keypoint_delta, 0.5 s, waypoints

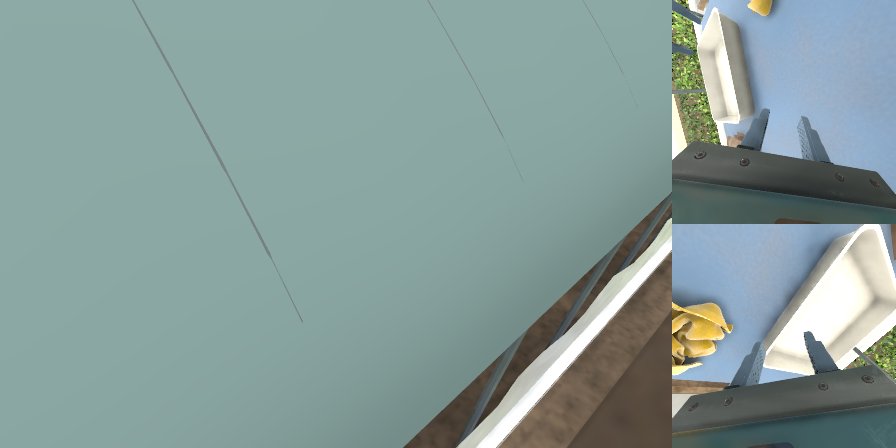R -381 900 745, 25 92 -30, 97 -26 0, 55. L -356 935 1020, 12 73 -67, -12 68 72, 40. Base. Camera 1065, 1 66 75, 100 -2 0

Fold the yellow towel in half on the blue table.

R500500500 L500500500 B467415499
